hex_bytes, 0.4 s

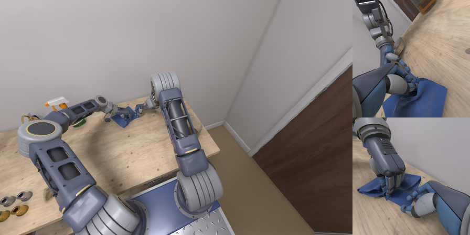R -282 667 600, -43 81 -39, -68 -1 74, 6, tips 13 26 105, 13 52 105, 5 37 62, -8 34 55. L -332 665 558, 3 100 1, -89 3 -45, 0, tips 13 -37 105, 14 -48 106, 5 -37 60, -8 -34 53. Camera 681, 0 75 66, 100 0 0

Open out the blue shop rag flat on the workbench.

800800800800800800E8C80080080080080080080080080080080080079A8556C1800800800FFF8008008008008008008017FF7DA8007FF7DF
